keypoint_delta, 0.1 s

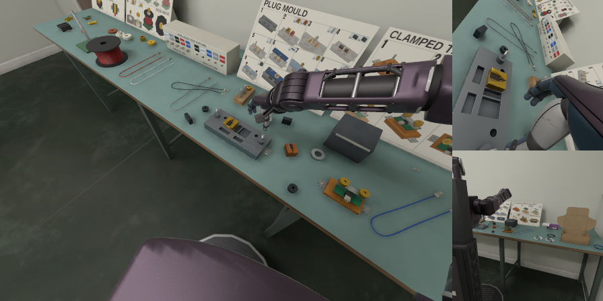R 101 398 380, 6 100 6, -41 -3 91, 63, tips 12 1 104, 20 78 105, 5 77 105, -9 34 55, -18 34 49. Base. Camera 498, 0 84 55, 100 0 0

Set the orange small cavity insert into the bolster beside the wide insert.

R550506479485500483506502501t500499500i500500501m500500500r500499500l500499501 B500500500
